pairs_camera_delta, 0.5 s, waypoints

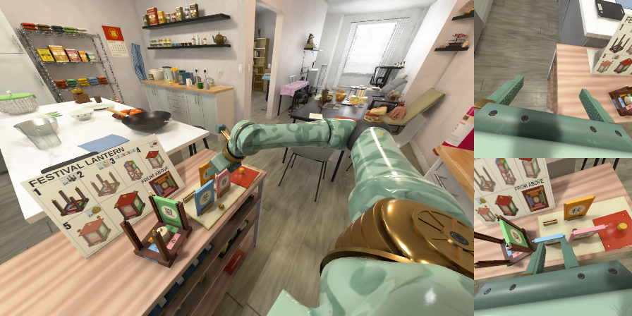R -79 43 557, -52 46 72, 58 -44 69, 30. L -539 275 89, -47 36 80, 71 -39 59, 110. Base. Head -45 33. Camera 572, 0 -84 -54

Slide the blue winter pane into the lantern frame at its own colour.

R: position x=-13 y=+6 z=+3 rotation rx=-0.1 ry=+17.3 rz=+11.9 grip=+3 | L: position x=+0 y=+0 z=+0 | base forward=+0 left=+0 turn_left=+0.0
